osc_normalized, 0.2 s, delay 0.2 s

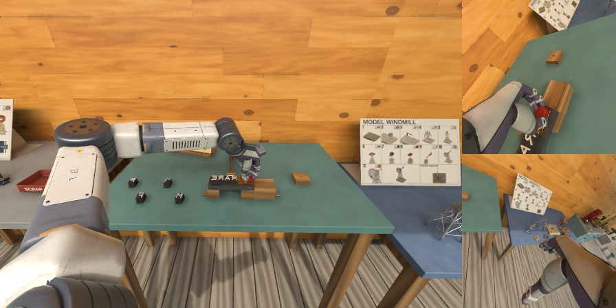R 537 -198 332, 0 0 -100, 100 0 0, 96, tips 15 -12 123, 21 106 124, 4 106 125, -13 107 122, -28 104 102. L 589 404 78, -1 0 -100, -100 -6 1, 17, tips 15 -30 124, 24 -63 125, 5 -63 125, -10 -41 57, -22 -41 52. Head 42 28. Camera 117 62 481, 65 59 -47, 67 -74 0

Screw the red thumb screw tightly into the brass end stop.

[0.000, 0.000, 0.000, 0.000, 0.000, 0.000, -1.00, 0.000, 0.000, 0.000, 0.000, 0.000, 0.000, 0.000, 0.000, 0.000, 0.000, 0.000, 0.000, 0.000, 0.000, 0.000, -0.004, -0.003, 0.000, -0.002, -0.001, -0.476, 0.94, 0.000, 0.000, 0.000, 0.000, 0.000, 0.000, 0.000, 0.000, 0.000, 0.001, -0.015, -0.007, 0.000, 0.000, 0.000, 0.000, 0.000]
